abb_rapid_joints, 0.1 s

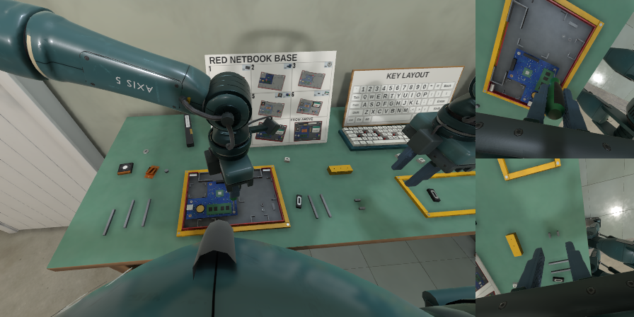R joints 83 91 -75 124 -86 96 -57, 325 -393 975, 0 0 -100, -100 0 0, 34. L joints 112 11 -108 112 -75 70 17, 337 -15 953, 1 -1 -100, -98 -22 -1, 22. Torso joints 373. Base. Head -5 48. Camera 108 -7 1299, 67 -6 -74, -9 -100 0
T_ROB_R: MoveAbsJ [82.5,91.2,-75.3,124.1,-85.9,95.7,-57.1], vmax, fine, tool0;
T_ROB_R: g_MoveTo 34.1;
T_ROB_L: MoveAbsJ [111.9,11.4,-107.8,112.0,-74.6,70.1,17.1], vmax, fine, tool0;
T_ROB_L: g_MoveTo 22.2;
Set_torso [372.5];
Set_base [0.0,0.0,0.0];
Set_head [-4.9,47.9];

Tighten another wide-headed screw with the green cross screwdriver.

T_ROB_R: MoveAbsJ [82.6,91.2,-75.2,124.1,-85.8,95.9,-57.1], vmax, fine, tool0;
T_ROB_L: MoveAbsJ [109.7,12.0,-106.0,111.8,-76.2,72.5,-13.0], vmax, fine, tool0;
T_ROB_L: g_MoveTo 0.0;
Set_torso [371.4];
Set_base [-0.1,0.0,0.0];
